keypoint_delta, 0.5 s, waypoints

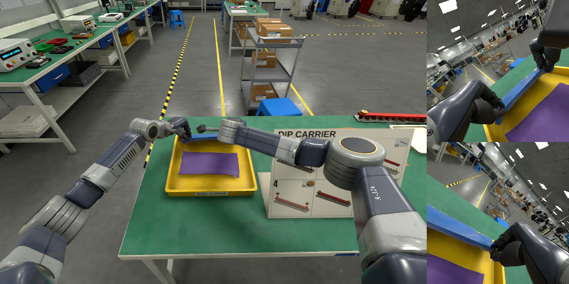R 78 521 592, 12 95 27, 16 -29 94, 0, tips 16 37 126, 23 52 126, 4 50 127, -12 46 121, -28 49 110. L -108 518 586, 28 93 23, -29 30 -91, 0, tips 15 -40 125, 22 -52 126, 4 -50 126, -13 -47 121, -27 -49 110. Base. Head 0 43. Camera 613, 0 68 73, 100 0 0

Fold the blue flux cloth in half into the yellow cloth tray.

R501528467500499500500499500t502524491i497488495m500492496r500500500l500501500 L500528467500500500500500500t502479492i498513495m500506497r500500500l500500500 B500500500 E501500
